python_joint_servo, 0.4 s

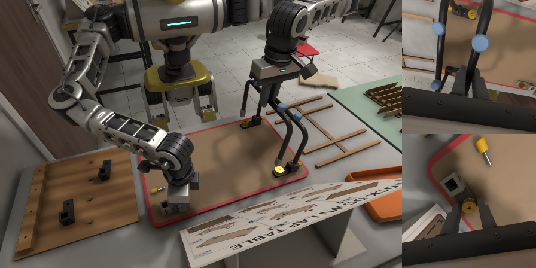R joints 73 21 -81 72 74 -88 155, 524 -103 39, 0 0 -100, -97 26 0, 33. L joints 108 47 -96 113 -76 92 -112, 396 175 217, 0 0 -100, 6 -100 0, 13. Torso joints 371. Base. Camera 813 -124 591, -67 17 -72, 27 96 -2
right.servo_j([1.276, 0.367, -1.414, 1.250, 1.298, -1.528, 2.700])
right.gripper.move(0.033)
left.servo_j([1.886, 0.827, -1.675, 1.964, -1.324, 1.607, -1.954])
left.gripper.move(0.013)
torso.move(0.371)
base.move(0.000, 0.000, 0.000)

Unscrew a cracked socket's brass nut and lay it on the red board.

right.gripper.move(0.000)
left.servo_j([1.887, 0.827, -1.674, 1.964, -1.323, 1.608, -1.954])
left.gripper.move(0.000)
